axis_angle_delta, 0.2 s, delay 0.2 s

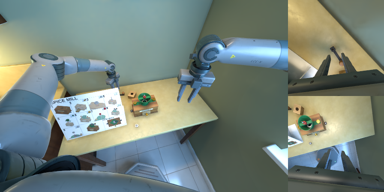R 488 -139 321, 0 0 -100, 0 -100 0, 44. L 719 379 71, 4 2 -100, 97 -23 3, 46. Base. Camera 134 14 715, 65 11 -75, 17 -99 0

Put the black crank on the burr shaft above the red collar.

right position: 0.0 0.0 0.0
left position: -0.5 2.7 -0.1; rotation: -0.06 0.09 0.99 24.2
base: 0.0 0.0 0.0
